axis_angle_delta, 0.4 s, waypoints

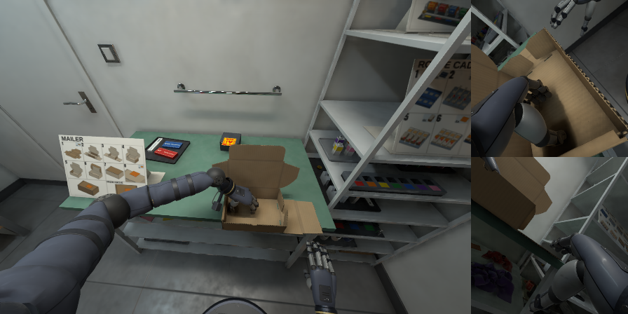R 337 -245 774, 82 -5 -57, 57 -3 82, 96, tips 15 -12 123, 21 106 124, 4 106 125, -13 107 121, -28 105 102. L 485 5 817, 1 0 -100, -2 100 0, 66, tips 16 -5 124, 21 -87 125, 4 -87 125, -12 -86 122, -27 -88 109. Base. Head 5 42. Camera 129 6 1442, 74 6 -66, 9 -100 0

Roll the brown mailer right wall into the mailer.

right position: 4.3 0.1 -5.2; rotation: -0.03 -1.00 0.05 11.7; thumb: 0.0 0.0 0.0; index: 0.0 0.0 0.0; middle: 0.0 0.0 0.0; ring: 0.0 0.0 0.0; little: 0.0 0.0 0.0
left position: 0.0 0.3 -1.2; rotation: 0.42 0.89 -0.20 0.5; gripper: 4.9; thumb: -0.1 -1.5 -0.1; index: 0.0 0.6 0.0; middle: 0.0 0.2 0.0; ring: 0.0 0.0 0.0; little: 0.0 0.0 0.0
base: 0.0 0.0 0.0
